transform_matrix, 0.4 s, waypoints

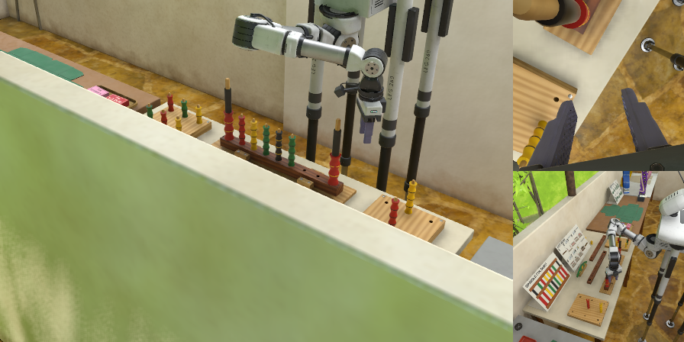R 472 256 201, 0 -1 -100, -73 -68 1, 44. Base. Camera 1873 991 1139, -64 -52 -57, -63 78 0
matrix: 0.682 -0.731 -0.004 0.472 -0.731 -0.682 -0.009 0.256 0.004 0.009 -1.000 0.201; gripper: 0.044
base: 0.000 0.000 0.000

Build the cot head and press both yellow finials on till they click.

matrix: 0.707 -0.707 0.003 0.502 -0.707 -0.707 -0.001 0.415 0.003 -0.001 -1.000 0.178
